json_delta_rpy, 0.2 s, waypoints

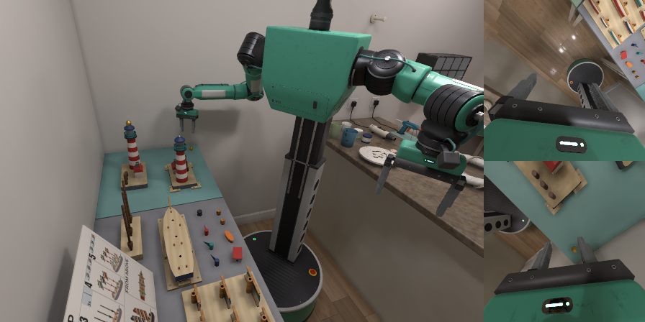R 91 -625 182, 8 4 -100, 42 -91 0, 53. L 443 421 450, 0 0 -100, 0 -100 0, 110. Base. Camera 1039 357 782, -73 -47 -50, -57 82 7

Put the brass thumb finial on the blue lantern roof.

{"right": {"position": {"x": -35.9, "y": -28.1, "z": -49.2}, "rotation": {"roll": -1.3, "pitch": 1.7, "yaw": -10.0}}, "left": {"position": {"x": 0.2, "y": -0.5, "z": 0.2}}}
